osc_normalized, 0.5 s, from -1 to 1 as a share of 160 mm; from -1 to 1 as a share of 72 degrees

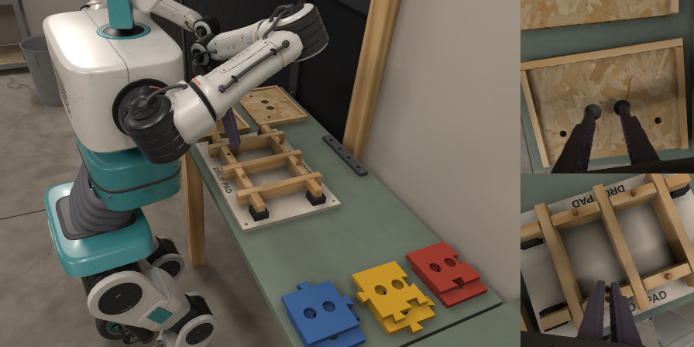R 327 15 81, 22 -15 -96, -57 -82 0, 8. L 376 300 33, 0 0 -100, -6 -100 0, 37. Base. Camera -125 -842 707, 42 68 -60, 87 -50 5

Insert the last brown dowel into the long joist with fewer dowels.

[-0.096, 0.036, -0.004, 0.001, 0.001, -0.016, 1.00, 0.000, 0.000, 0.000, 0.000, 0.000, 0.000, 0.42, 0.000, 0.000, 0.000]
